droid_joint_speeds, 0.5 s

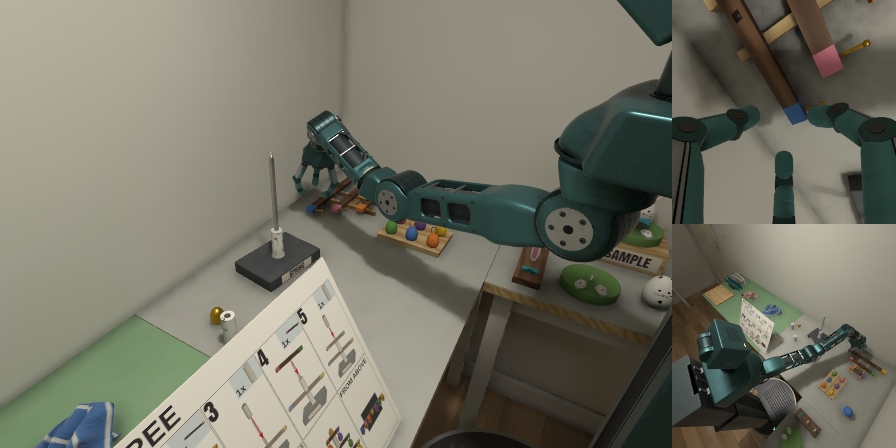R joints 10 67 47 -27 -71 -137, 746 -164 84, 22 -5 -97, -61 78 -18, 50, tips 0 -33 153, 29 17 152, -29 17 152. Torso joints 449. Base. Camera 32 612 617, 54 -66 -53, -77 -64 1

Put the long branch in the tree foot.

[0.00, -0.02, -0.01, -0.01, 0.03, 0.02, 0.66, 0.000, 0.000, 0.000, 0.000, 0.000, 0.000, 0.000, 0.000, 0.000, -0.004, 0.000, 0.000, 0.000]
